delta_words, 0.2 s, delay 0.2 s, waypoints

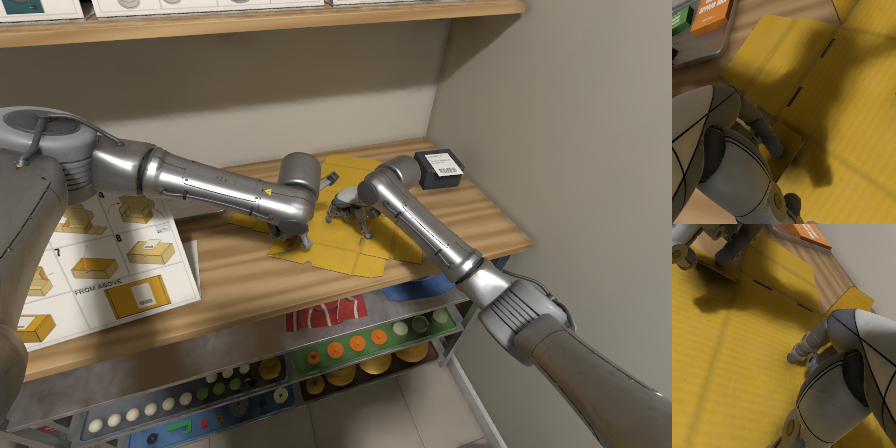R 29 572 573, -1 100 2, -83 -2 56, 73, tips 9 -10 133, 17 109 135, 6 47 80, -11 43 72. L -98 549 498, 19 97 -16, 74 -24 -62, 25, tips 15 -22 122, 17 -79 124, 6 -47 80, -10 -43 72. Base. Head 5 44. Camera 587, 0 70 72, 100 0 0

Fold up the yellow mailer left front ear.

R right 2 down 13 near 2 tipnear 1 tipright 1 close 15t501511503i502488503m500500500r500500501 L right 8 up 30 tipaway 0 open 14t497511508i500489507m500500500r500500500 B500499500
